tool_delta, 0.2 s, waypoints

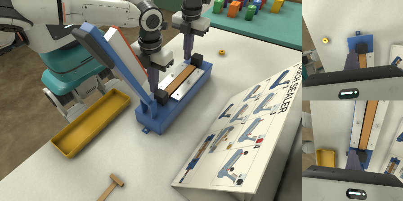R -20 479 479, 0 100 0, 79 -1 -61, 0. L 119 480 658, 0 100 1, 79 0 -61, 0. Camera 1385, -5 75 66, 100 6 0

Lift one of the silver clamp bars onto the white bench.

R500499514500500500501 L500500514500500500501
